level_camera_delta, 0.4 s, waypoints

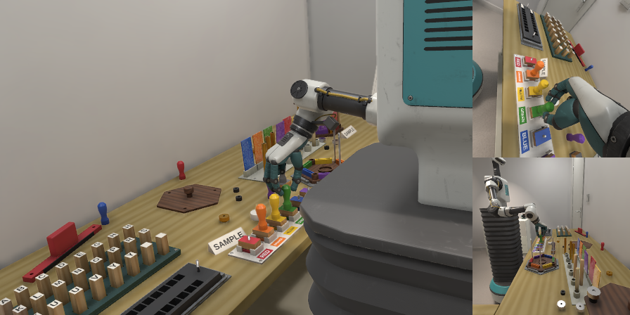R 78 460 1104, 0 100 0, -95 0 -32, 23, tips 15 27 124, 24 65 125, 6 65 125, -10 40 66, -22 39 59. Base. Camera 546, -3 32 95, 99 10 0

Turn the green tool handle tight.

R501502500500550500493t500503500i500493500m500495500r500500499l501500500 B500500500
